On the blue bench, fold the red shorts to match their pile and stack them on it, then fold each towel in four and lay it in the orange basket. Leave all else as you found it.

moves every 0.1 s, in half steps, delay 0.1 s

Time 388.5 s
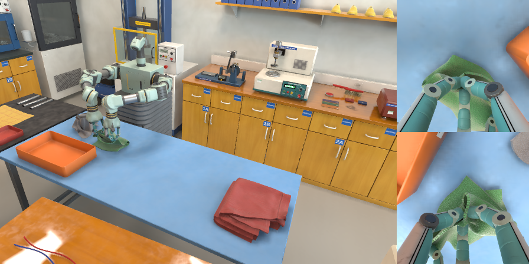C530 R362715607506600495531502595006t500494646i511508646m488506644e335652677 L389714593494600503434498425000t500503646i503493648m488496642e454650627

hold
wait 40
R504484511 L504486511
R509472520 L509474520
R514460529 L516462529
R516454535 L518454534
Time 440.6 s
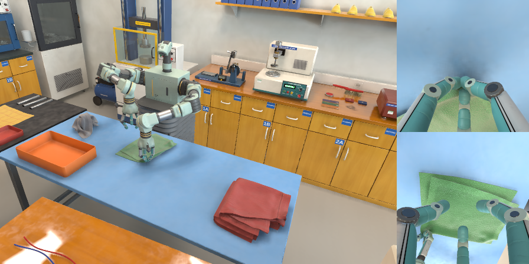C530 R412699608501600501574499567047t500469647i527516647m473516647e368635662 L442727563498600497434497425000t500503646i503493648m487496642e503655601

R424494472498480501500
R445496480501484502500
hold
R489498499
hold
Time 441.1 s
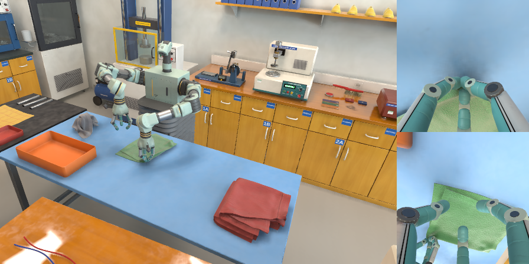C530 R401698604500600501566500575047t500469647i527516647m473516647e365635664 L442727563498600497434497425000t500503646i503493648m487496642e503655601

hold
R499498503
R499500503i500499500m500499500
R504510494499496498500
R509522489499492498500t500501500i498499500m501499500
R515534480497486499500i499500500
R517540475498482501500i498499500
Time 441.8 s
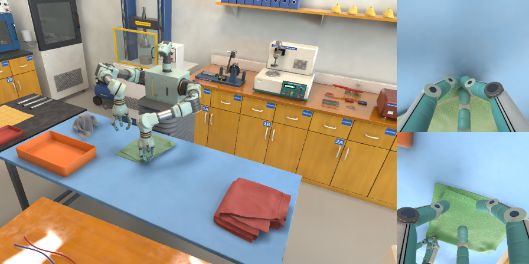C530 R401700603500600501565499576047t500469647i527515647m473515647e365636663 L442727563498600497434497425000t500503646i503493648m487496642e503655601

R519544475498480501500t500501500m501500500
R519548475500478500500
R517550475498478501500t500505499i494497498m505497499
R516550478498478501500t500502500i499499500m502499500
R515550480498478501500t500504499i494497498m505497499
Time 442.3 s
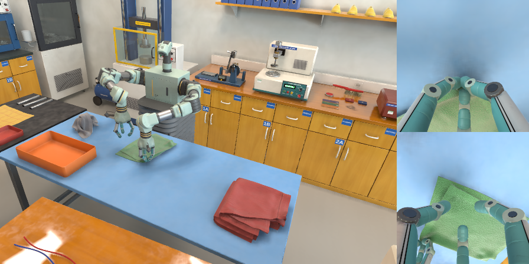C530 R405709597500600500554500584042t500471647i524514647m475515646e370642659 L442727563498600497434497425000t500503646i503493648m487496642e503655601

R513550483500478500500t500501500i501500500m500500501
R510548486499478498500t500500501
R510546491499482498500t500499501
R506544494497486499500t500499500
R504542494498490501500
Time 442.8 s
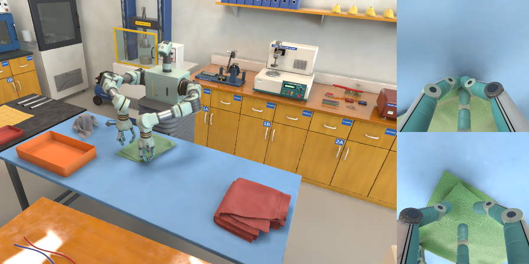C530 R407719593500600500542500591038t500473647i523513646m476514647e374649655 L442727563498600497434497425000t500503646i503493648m487496642e503655601

R503540497
R503534497500496500500
R504532501500496500500
R503526501500496500500
R501518502
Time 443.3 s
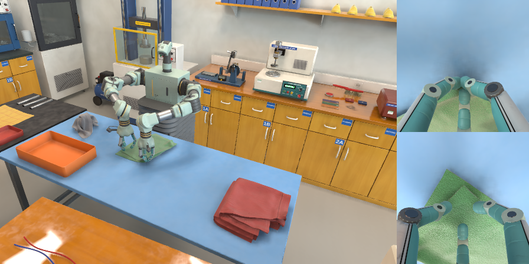C530 R408727592500600500537500593038t500473647i523513646m476514647e375655654 L442727563498600497434497425000t500503646i503493648m487496642e503655601

hold
hold
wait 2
R499498504
R499500504
R499502504
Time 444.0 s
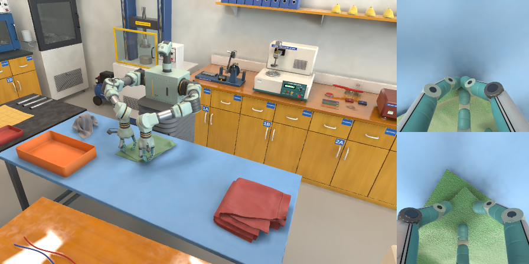C530 R408729592500600500536500593038t500473647i523513646m476514647e376656654 L442727563498600497434497425000t500503646i503493648m487496642e503655601

R499504504
R499506503
R499506503
R499506503
Rm500500499
